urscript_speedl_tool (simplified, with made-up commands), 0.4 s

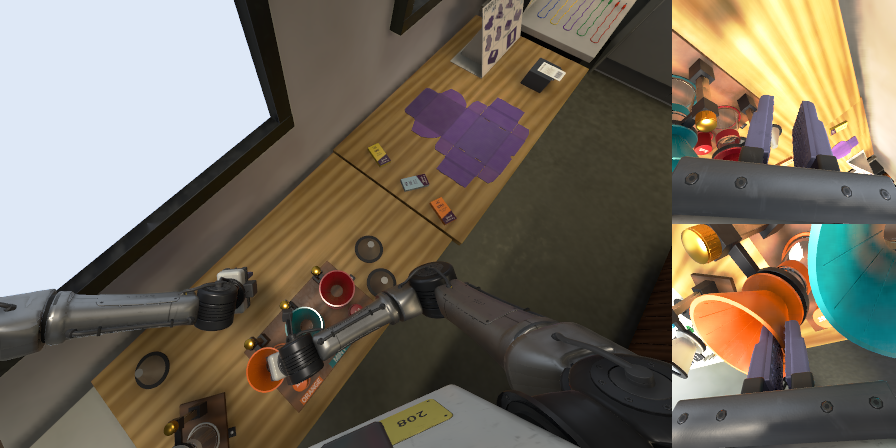R -135 749 -89, -38 91 -16, 86 41 32, 7. L -237 684 107, -3 91 41, -7 -41 91, 21. Base. Head -20 69. Camera 962, 0 93 36, 100 0 0

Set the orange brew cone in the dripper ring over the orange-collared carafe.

right: speedl(in_tool([0.000, 0.005, 0.011, -0.01, 0.00, 0.00]), a=5)
right: rq_move(242)
left: speedl(in_tool([0.000, 0.000, 0.000, 0.00, 0.00, 0.00]), a=5)
left: rq_move(197)
set_base([0.000, 0.000, 0.000])
set_head([0.00, 0.00])
